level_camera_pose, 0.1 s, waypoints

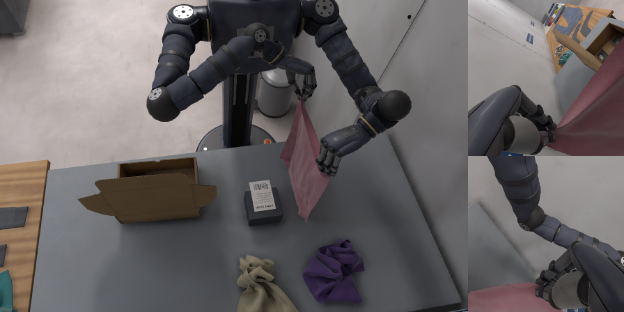R 225 783 658, 23 84 -49, 97 -21 9, 0, tips 15 39 125, 21 52 126, 3 52 125, -13 47 122, -28 49 110. L 261 783 417, -16 91 -39, 95 25 19, 0, tips 14 -39 125, 21 -50 126, 3 -52 126, -13 -47 121, -28 -49 109. Base. Camera 1196, 2 87 49, 100 -3 0
R556696415523584451597479509000t500500500i500500500m500500500r500500500l500500500 L565696354484591461595525519000t500500500i500500500m500500500r500500500l500500500 B500500500

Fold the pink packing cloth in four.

R556696415523584452597478509000t505537481i498478489m501490494 L565696354485591461595524519000t506464481i497520490m501511494
